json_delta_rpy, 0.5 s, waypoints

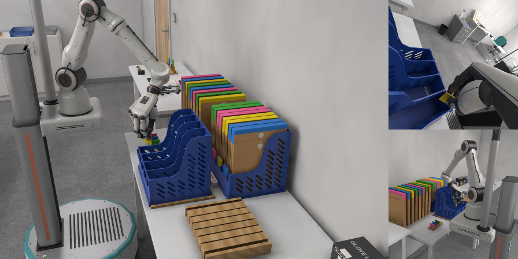R 366 -306 203, -1 5 -100, -79 -62 -3, 0, tips 21 57 177, 34 77 178, 9 78 177, -14 60 80, -31 60 72. Base. Camera 111 -1868 958, 27 87 -42, 96 -30 0

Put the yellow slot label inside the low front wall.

{"arm": {"position": {"x": -55.7, "y": -129.9, "z": 0.7}, "rotation": {"roll": 1.1, "pitch": 2.2, "yaw": -30.5}, "thumb": {"thumb_x": 2.1, "thumb_y": 15.6, "thumb_z": -5.2}, "index": {"index_x": -1.6, "index_y": -7.7, "index_z": -2.9}, "middle": {"middle_x": -1.0, "middle_y": -6.0, "middle_z": -2.9}, "ring": {"ring_x": -0.2, "ring_y": 0.4, "ring_z": -0.1}, "little": {"little_x": 0.6, "little_y": 0.0, "little_z": -0.2}}, "base": {"forward": 0.0, "left": -0.1, "turn_left": 0.0}}
